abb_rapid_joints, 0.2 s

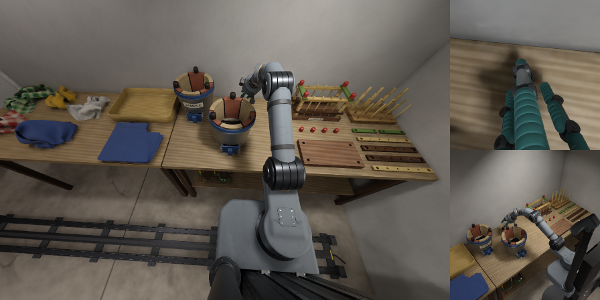R joints 0 -5 56 63 10 32 -67, 853 96 87, 54 19 -82, 68 -67 29, 45. Torso joints 644. Base. Camera 10 173 724, 54 3 -84, 6 -100 0
MoveAbsJ [0.3,-5.2,55.9,63.4,9.7,32.3,-66.8], vmax, fine, tool0;
g_MoveTo 45.4;
Set_torso [644.1];
Set_base [0.0,0.0,0.0];

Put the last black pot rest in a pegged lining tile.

MoveAbsJ [1.0,-6.3,57.9,65.2,12.9,27.8,-67.5], vmax, fine, tool0;
Set_base [0.0,0.2,0.0];
